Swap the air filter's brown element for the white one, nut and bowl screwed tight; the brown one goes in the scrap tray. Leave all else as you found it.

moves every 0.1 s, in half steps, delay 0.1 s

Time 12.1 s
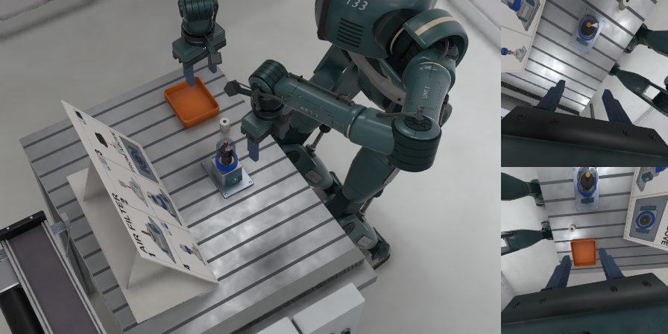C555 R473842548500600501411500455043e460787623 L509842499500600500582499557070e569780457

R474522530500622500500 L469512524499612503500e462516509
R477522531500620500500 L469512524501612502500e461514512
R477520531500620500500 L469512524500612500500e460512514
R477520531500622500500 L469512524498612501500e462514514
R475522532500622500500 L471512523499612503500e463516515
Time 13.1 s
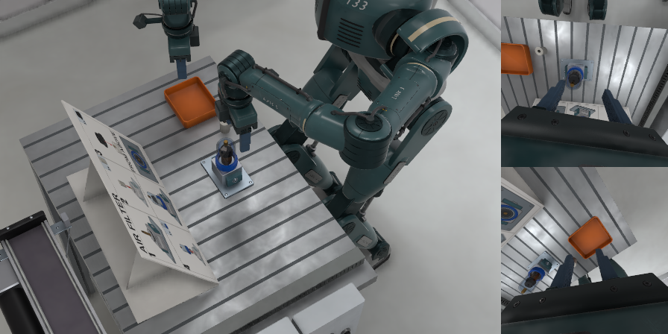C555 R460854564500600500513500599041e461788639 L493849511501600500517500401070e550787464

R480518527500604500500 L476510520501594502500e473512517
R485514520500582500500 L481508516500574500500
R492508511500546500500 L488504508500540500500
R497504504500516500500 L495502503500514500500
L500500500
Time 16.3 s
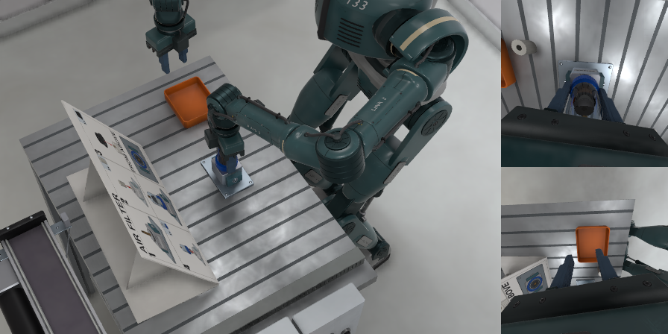C555 R457857569500600500575500566041e462788643 L488879514500600500555500417050e544805467

L499500498502380499500e500502500
L499500498502380499500
L499500498500382500500
L499500498502382499500e500502500
L499500498502382499500
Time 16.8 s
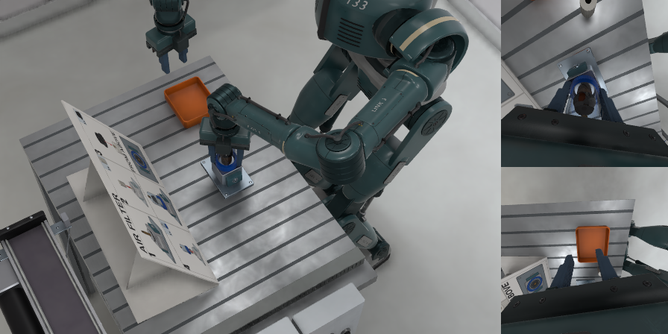C555 R457857569500600500575500566041e462788643 L488879514499600500600501507050e544805467

L499500498502382499500
L499500498501380497500e500502500
L499500498502380499500
L499500498504382498500
L499500498504382498500e500500500
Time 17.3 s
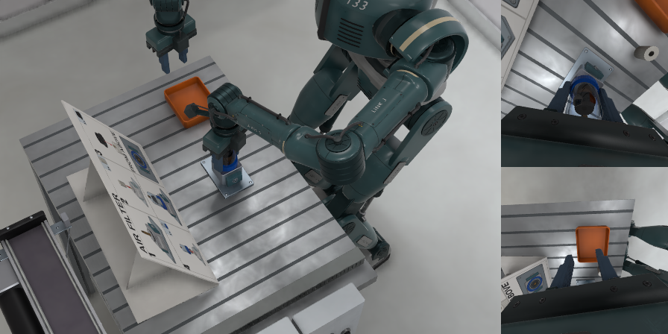C555 R457857569500600500575500566041e462788643 L488879514499600499543501590050e544806467

L499500498504380498500
L499500498504380498500
L499500498504380500500
L499500498503382501500
L497500499503382501500e502502499
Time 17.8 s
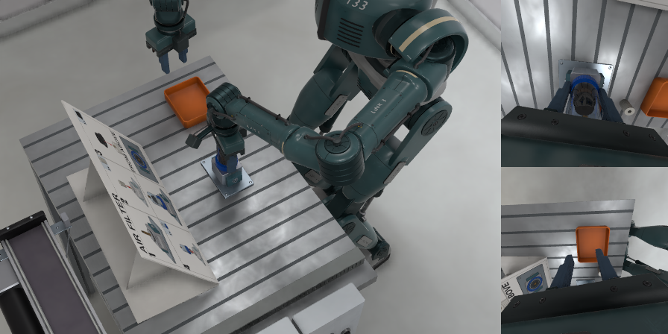C555 R457857569500600500575500566041e462788643 L488878514500600499442501581050e544807467

L497500499503382501500
L497500499503382501500
L499500498501382502500e506508495
L499500498501382502500
L499500498501388502510e505502496
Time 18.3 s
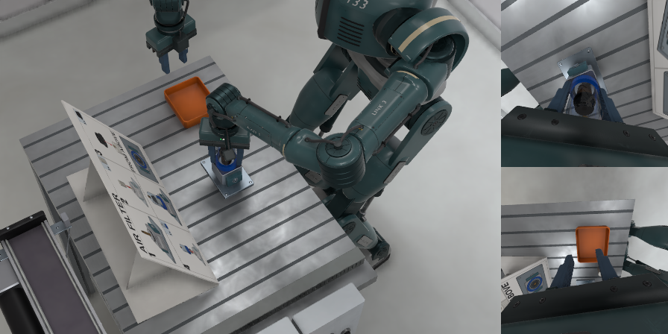C555 R457857569500600500575500566041e462789643 L488878514500600500401500490050e545809467

L497500499501428502508
L497500499500472500500
hold
L501500502500508500500
L501500502501550502500
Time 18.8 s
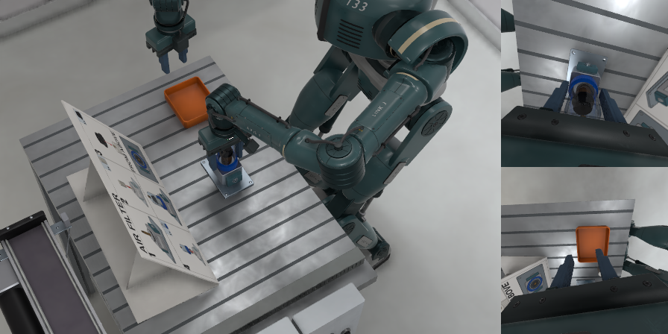C555 R457857569500600500575500567041e462789643 L487878514500600500414500449058e545809467

L500500500501596502500
L500500500498620501500e500494500
L500500500498624501500
L500500500498624501500e498488501
L502502499500624500500
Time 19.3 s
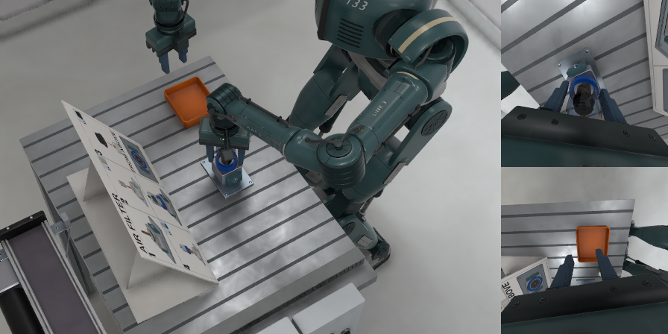C555 R457857569500600500575500566041e462788643 L487878514500600500406500535058e545808467

L500500500500626500500
L500500500500626500500e498492501
L500500500498624501500
L500500500499626503500
L500500500500626500500e498496501
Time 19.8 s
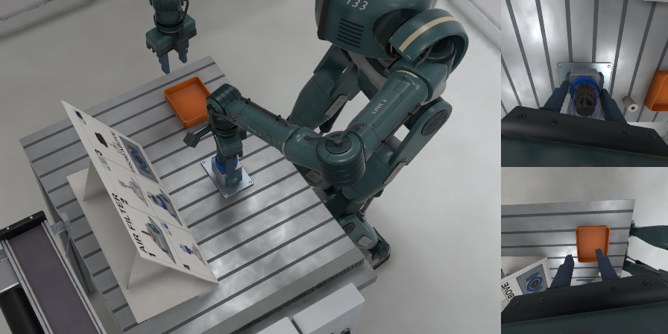C555 R457857569500600500575500566041e462788643 L488878514500600500491500600058e544807467

L500500500500624500500
L500498500498624501500
L500500500499624503500e500496500
L500500500499626503500
L500500500498626501500e498490501
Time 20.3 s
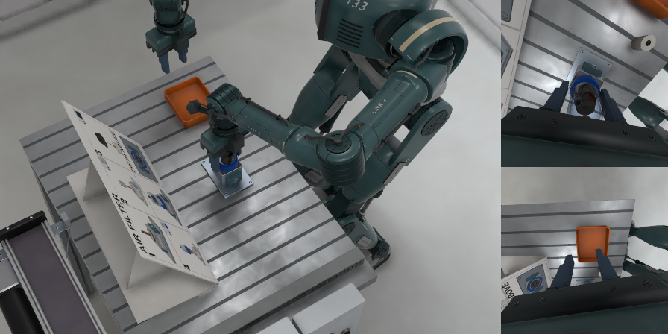C555 R457857569500600500575500567041e462788643 L487878514499600500586500552058e544805467

L500502500498624501500
L500500500498624501500
L500498500500624500500e500496500
L500500500500626500500
L498500501498626501500
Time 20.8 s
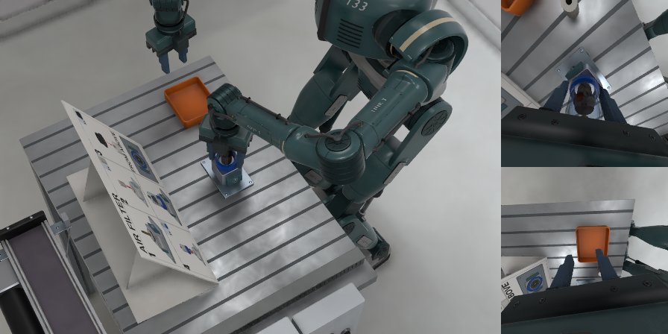C555 R457857569500600500575500566041e462788643 L488878514500600500584500446058e544804467

L500502500498618501500e498494501
L500498500501574502500
L500498500501530502500
hold
hold
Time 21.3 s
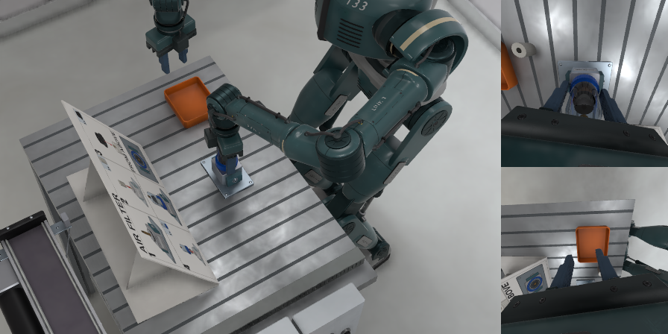C555 R457857569500600500575500567041e462789643 L487878514499600500531500405058e544804467

L500502500499500498480
hold
hold
hold
L502500499500490500500
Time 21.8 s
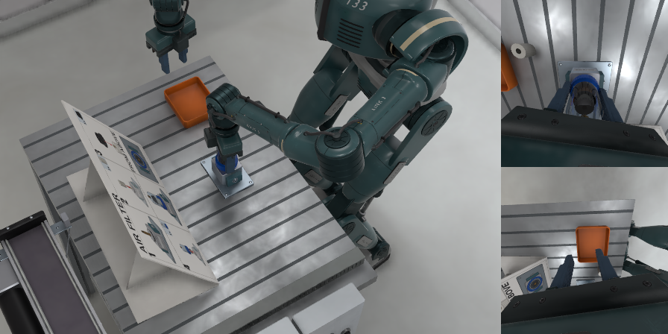C555 R457857569500600500575500566041e462789643 L487878514500600500531500405050e544804467

L502500499500450500500
L502500499502404499500
L500500500502380499500e500502500
L500500500502376499500
L500500500502376499500
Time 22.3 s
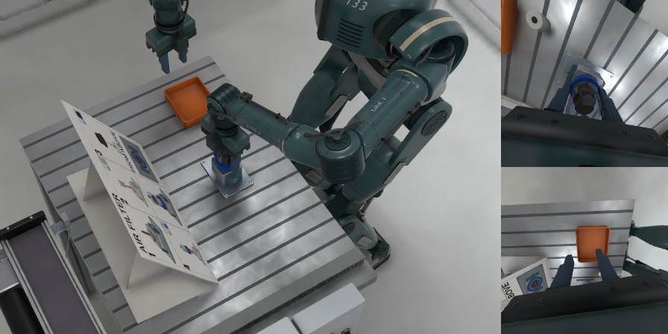C555 R457857569500600500575500566041e462788643 L488878514500600500584500445050e544804467

L501500502502376499500e500504500
L500500500502374499500
L498500501502374499500
L498500501502374499500e500502500
L498500501502376499500
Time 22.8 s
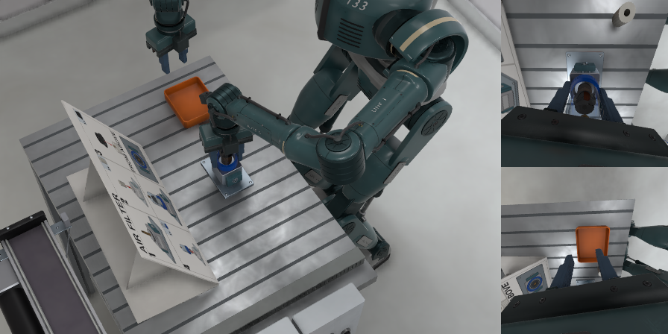C555 R457857569500600500575500567041e462789643 L488878514500600499586501552050e544805467

L498500501502376499500
L498500501503374501500e500502500
L497500499503374501500
L497500499503374501500
L497500499504374500500
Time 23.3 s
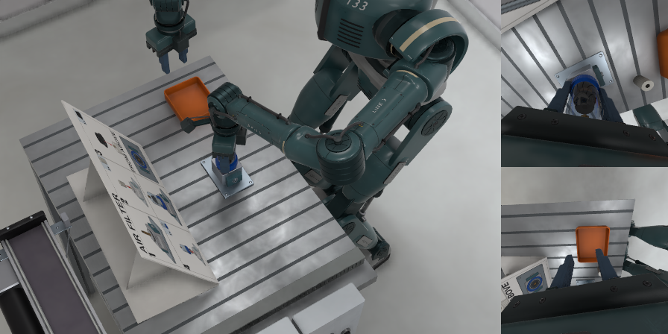C555 R457857569500600500575500566041e462789643 L488878514500600499491501600050e544806467

L497500499504374500500e502506499
L497500499504374500500
L496500497503374501500
L496500497503374501500e506502495
L496500497503374501500
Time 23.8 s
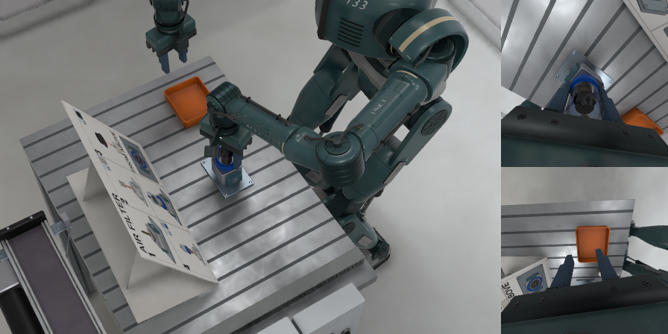C555 R457857569500600500575500566041e462788643 L488878514501600499407501536050e544808467

L498500496501374502500
L498500496501382502510
L498500496501424502508
hold
hold
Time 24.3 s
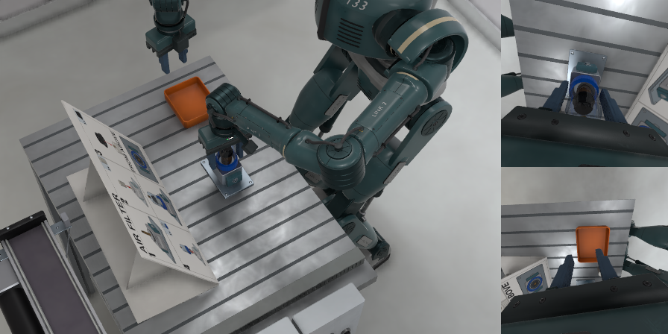C555 R457857569500600500575500567041e462788643 L488878514500600500414500450058e545809467

L501500502500508500500e498494501
L500500500500550500500e496488502
L500500500498596501500
L500500500499620503500
L500500500500624500500e498494501
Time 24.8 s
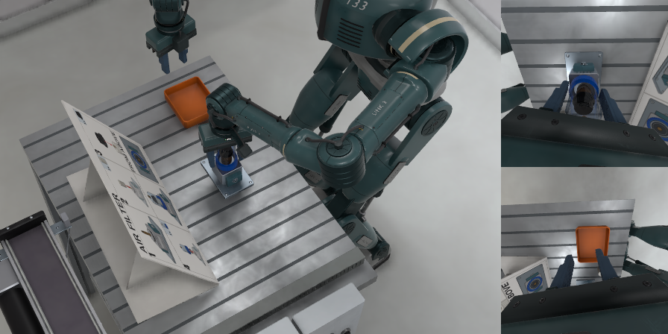C555 R457857569500600500575500566041e462788643 L488878514500600500400500492058e545808467

L500500500500624500500
L500500500498626501500
L502500499498626501500e498492501
L500500500498626501500
L500500500500626500500
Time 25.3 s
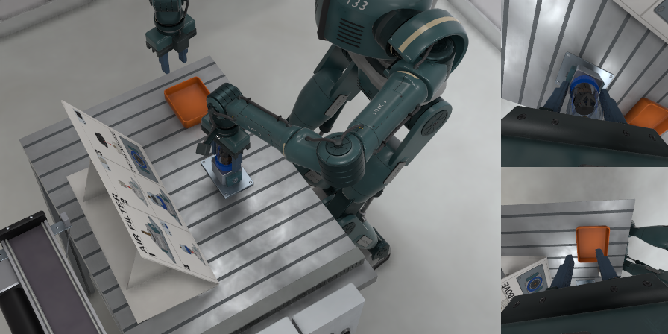C555 R457857569500600500575500566041e462789643 L488878514500600500449500586058e544806467

L500500500500626500500e500498500
L500500500500624500500
L498500501499624503500e498490501
L500500500498626501500
L500500500498626501500
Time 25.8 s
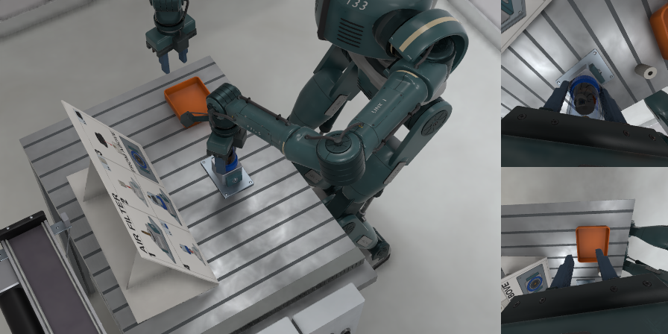C555 R457857569500600500575500566041e462789643 L487878514499600500555500584058e544805467

L500500500500626500500
L500500500500624500500e500496500
L500500500498624501500
L500500500499626503500e498490501
L500500500500624500500
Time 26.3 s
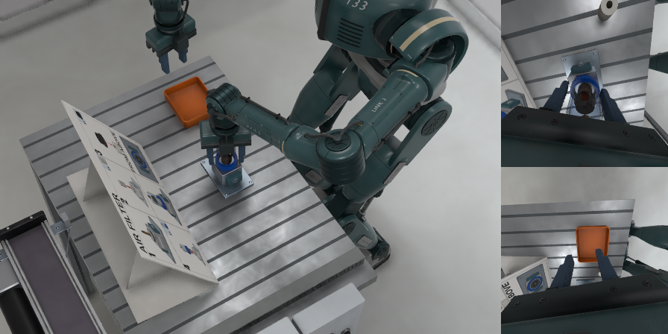C555 R457857569500600500575500566041e462789643 L488878514500600500599500487058e544805467

L499498498500624500500
L500500500498624501500e500498500
L500502500499618503480
L501500502501576502500
L500500500500530500500
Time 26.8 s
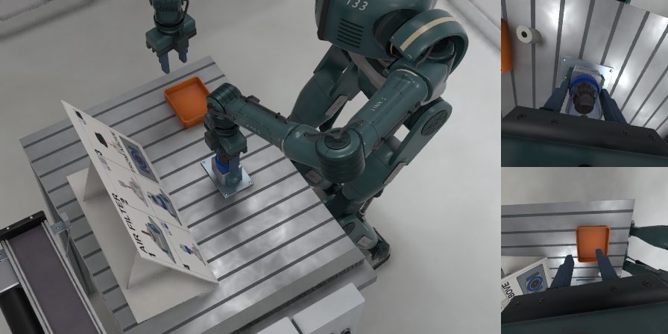C555 R457857569500600500575500566041e462788643 L487878514499600500537500407051e544804467

L502500499
L502500499500492500500
L502500499500450500500e500498500
L502500499502404499500
L500500500502380499500e500500500
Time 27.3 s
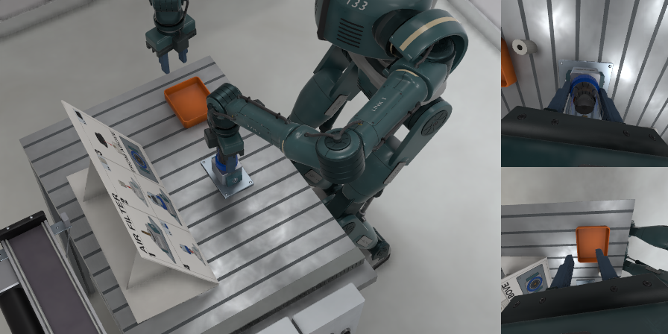C555 R457857569500600500575500566041e462788643 L487878514499600500552500414050e544804467

L500500500502374499500
L500500500502374499500
L500500500502374499500e500502500
L500500500502374499500
L500500500502374499500
